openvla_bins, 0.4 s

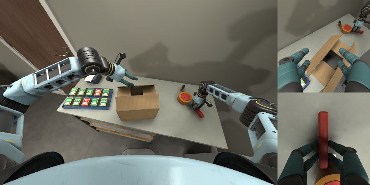R 453 117 750, 7 72 69, -93 29 -21, 16, tips 19 -17 131, 19 16 131, -19 16 131, -19 -17 131. L -57 -84 501, 47 8 88, 69 60 -42, 75, tips 19 46 131, 19 -45 131, -19 -45 132, -19 46 131. Base. Head 0 55. Camera 716, 0 -57 -82

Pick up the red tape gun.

128 121 119 128 128 128 1 128 138 120 128 115 112 128 114 112 128 142 112 128 128 128 128 128 128 172 128 128 128 128 128 128 128 128 128 128 128 128 128 128 128 128 128
